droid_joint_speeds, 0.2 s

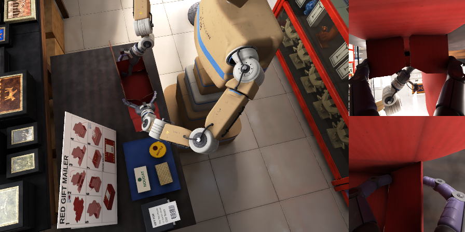R joints 81 12 -109 95 -54 -54 -113, 498 -95 33, 67 7 -74, 10 -99 0, 53, tips 0 -35 134, 0 34 134. L joints 60 42 -87 84 -25 26 -48, 425 95 48, 9 -88 -47, 100 8 3, 126, tips 0 82 142, 0 -77 145. Torso joints 404. Base. Camera 441 700 1191, -13 -38 -92, -97 23 4

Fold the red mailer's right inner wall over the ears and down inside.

[0.00, 0.02, -0.03, -0.03, 0.08, 0.02, -0.06, 0.62, 0.000, 0.000, 0.000, 0.000, -0.020, -0.010, 0.00, 0.00, 0.00, 0.00, 0.00, 0.00, 0.00, 0.00, 0.000, 0.000, 0.000, 0.000, 0.000, 0.000, 0.000, 0.000, 0.000, 0.00]
